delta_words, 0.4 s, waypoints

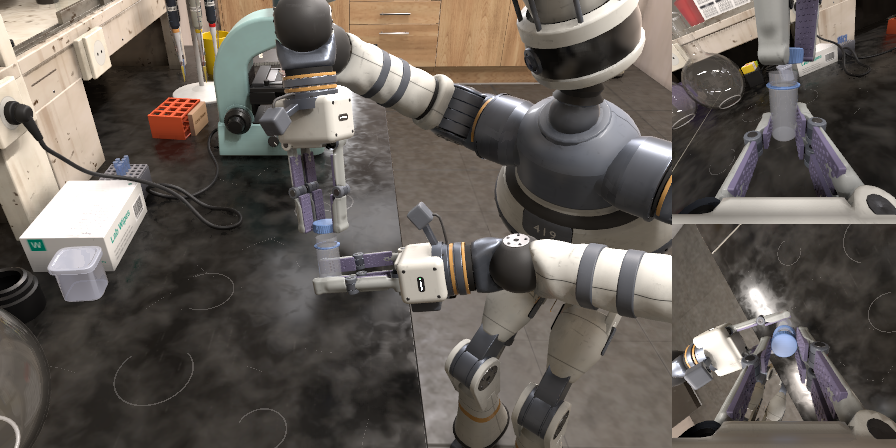R -19 366 557, 9 94 -33, -82 26 51, 31. L -12 446 528, -95 24 18, 25 31 92, 27. Camera 539, -1 56 83, 100 1 0

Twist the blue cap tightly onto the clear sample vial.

R down 7 tipnear 5 cw 1 tipleft 1 close 31 L right 0 close 26
